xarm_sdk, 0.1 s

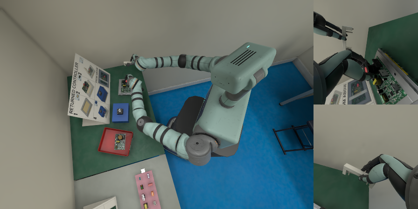R 660 -192 131, 45 9 -89, 43 -89 13, 9, tips 12 30 105, 18 52 107, 2 51 108. L 645 -64 58, 52 19 -83, -47 88 -9, 21, tips 13 -22 106, 18 -57 106, 4 -55 107. Base. Camera 230 348 1005, 12 -34 -93, -90 -43 3
right.set_servo_cartesian([660.4, -192.2, 130.8, 171.4, -26.2, 29.7])
right.set_gripper_position(94)
right.move_thumb(12.5, 29.8, 105.4)
right.move_index(18.2, 51.9, 107.1)
right.move_middle(2.4, 50.7, 107.6)
left.set_servo_cartesian([645.3, -63.9, 57.6, -174.0, 33.0, -148.8])
left.set_gripper_position(226)
left.move_thumb(13.1, -22.1, 105.7)
left.move_index(18.0, -57.3, 106.2)
left.move_middle(3.7, -55.0, 106.6)
base.move(0.0, 0.0, 0.0)

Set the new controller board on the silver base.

right.set_servo_cartesian([660.1, -192.0, 131.0, 171.4, -26.3, 29.7])
right.set_gripper_position(0)
right.move_thumb(12.8, 45.1, 100.4)
right.move_index(17.6, 43.9, 104.9)
right.move_middle(3.3, 43.3, 104.3)
left.set_servo_cartesian([647.0, -62.7, 54.3, -176.3, 30.6, -150.1])
left.set_gripper_position(68)
left.move_thumb(12.6, -34.6, 102.6)
left.move_index(17.4, -49.5, 104.4)
left.move_middle(3.6, -49.3, 104.8)
